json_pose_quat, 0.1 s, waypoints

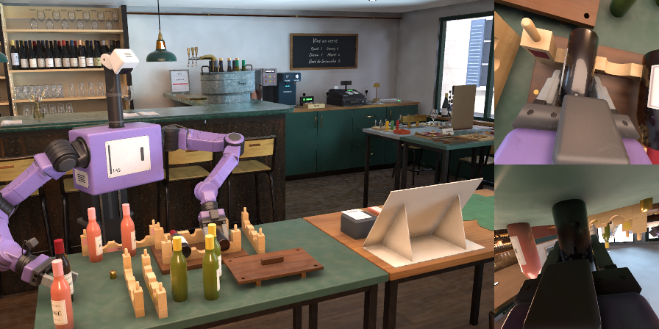R 460 -432 868, 74 56 -37, -61 79 0, 54. L 529 111 847, 57 -25 -78, -40 -92 0, 60. Base. Camera 1741 -942 1507, -69 69 -22, 71 70 -2
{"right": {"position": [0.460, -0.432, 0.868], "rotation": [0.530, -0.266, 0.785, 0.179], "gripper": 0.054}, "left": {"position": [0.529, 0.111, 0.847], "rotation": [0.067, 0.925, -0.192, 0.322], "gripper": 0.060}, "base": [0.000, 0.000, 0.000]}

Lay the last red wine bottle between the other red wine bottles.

{"right": {"position": [0.460, -0.432, 0.914], "rotation": [0.528, -0.266, 0.787, 0.177], "gripper": 0.044}, "left": {"rotation": [0.066, 0.925, -0.198, 0.318]}, "base": [0.001, 0.000, 0.000]}
